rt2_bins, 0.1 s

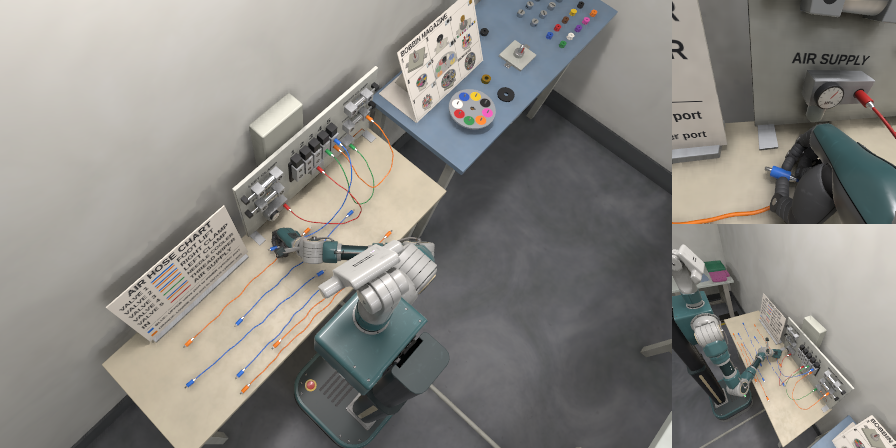R 492 -92 6, 23 43 -87, 87 -49 -1, 1, tips 18 34 106, 19 56 107, 7 44 71, -10 41 62, -21 39 57. Base. Camera -30 269 1702, 23 -31 -92, -73 -68 4

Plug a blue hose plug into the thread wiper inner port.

0 121 125 140 126 129 125 255 128 125 129 127 130 129 128 128 128 128 128 127 128 128 128 128 128 128
